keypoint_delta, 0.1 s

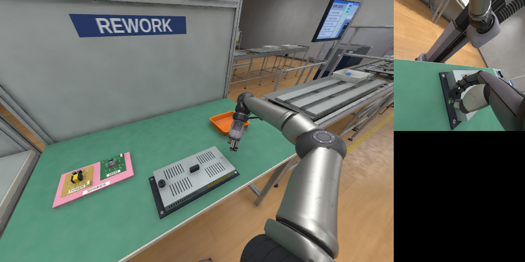R 167 421 406, -1 100 0, -46 0 -89, 17, tips 13 25 104, 20 55 105, 5 54 104, -8 36 47. Base. Camera 1306, 0 63 77, 100 0 0

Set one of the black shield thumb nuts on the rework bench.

R523511513499500484505500515t502518494i498491497m500492497r500500500 B500500500
